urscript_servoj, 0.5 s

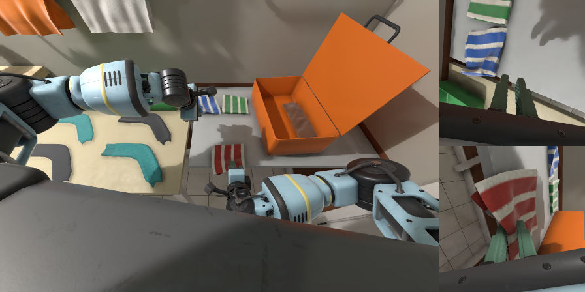R joints 88 16 -113 121 -7 -95 13, 418 0 795, 84 17 -52, 51 13 85, 17. L joints 109 40 -93 106 55 -69 -10, 589 161 886, 50 -7 -86, -86 -15 -49, 13. Torso joints 408. Base. Head 9 57. Camera 182 11 1300, 53 9 -84, 16 -99 0
servoj([1.5340, 0.2878, -1.9699, 2.1132, -0.1193, -1.6632, 0.2288]) # right
rq_move(216) # right
servoj([1.8964, 0.6985, -1.6167, 1.8429, 0.9585, -1.2110, -0.1708]) # left
rq_move(225) # left
set_torso([0.408])
set_base([0.000, 0.000, 0.0000])
set_head([0.1603, 0.9988])

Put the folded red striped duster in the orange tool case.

servoj([1.5282, 0.2830, -1.9985, 2.1085, -0.1845, -1.6790, 0.2519]) # right
rq_move(204) # right
set_head([0.1596, 0.9976])
